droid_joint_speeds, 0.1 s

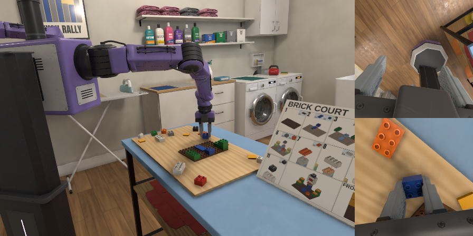R joints 95 73 51 80 80 66 -15, 460 -526 39, 0 0 -100, 2 -100 0, 31. L joints 153 49 37 102 -23 -102 65, 479 292 387, 0 0 -100, 0 -100 0, 94. Torso joints 816. Camera -642 -679 444, 93 25 -27, 24 -97 -6

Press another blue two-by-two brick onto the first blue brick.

[0.51, 1.07, -0.04, 0.86, -0.85, 0.55, 0.78, 1.00, 0.01, 0.00, 0.00, 0.02, 0.00, 0.00, 0.01, 0.00, 0.000]
